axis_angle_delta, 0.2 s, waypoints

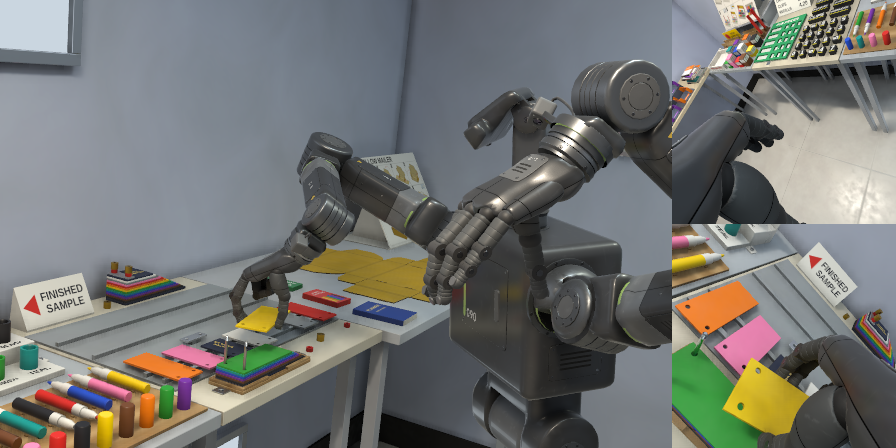R 428 -205 91, 0 -1 -100, 84 -54 0, 53, tips 14 11 124, 24 79 125, 6 80 125, -10 42 56, -22 41 51. L 381 494 354, 0 0 -100, -100 0 0, 96, tips 15 12 123, 21 -106 124, 4 -106 125, -13 -107 122, -28 -104 102. Base. Camera 788 1195 556, -32 -93 -19, -95 31 10

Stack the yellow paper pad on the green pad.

right position: 1.3 3.1 0.5; rotation: -0.01 0.00 -1.00 10.5; gripper: 3.8; thumb: 0.1 1.4 -0.1; index: -0.1 -0.7 -0.1; middle: 0.0 -0.6 -0.1; ring: 0.0 0.0 0.0; little: 0.0 0.0 0.0
left position: 0.0 0.0 0.0
